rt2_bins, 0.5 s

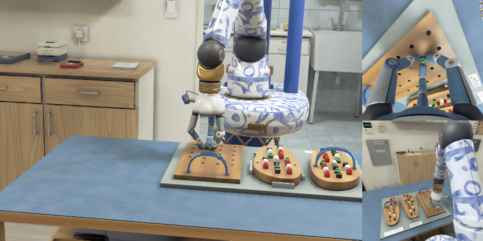R 449 -99 839, 1 0 -100, -38 93 0, 18, tips 0 -17 147, 15 9 146, -14 8 147. Base. Camera 1938 19 1269, -96 -13 -24, -14 99 3

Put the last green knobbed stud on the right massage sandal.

0 128 128 128 128 128 128 255 128 133 128 128 128 128 128 128 128 128 128 128
